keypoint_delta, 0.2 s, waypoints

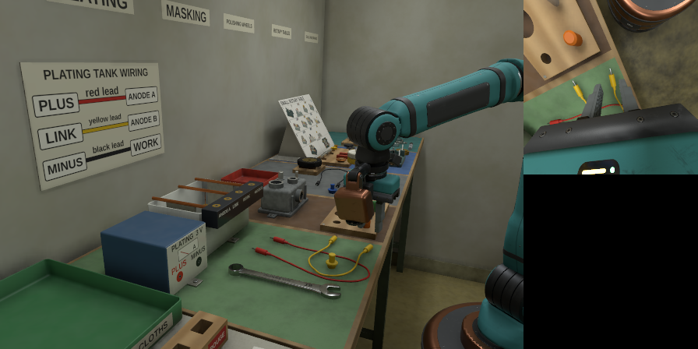R 245 350 821, 7 99 10, 79 0 -61, 30. Camera 415, 0 27 96, 100 0 0

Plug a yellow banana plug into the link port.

R500512500500501499500500500
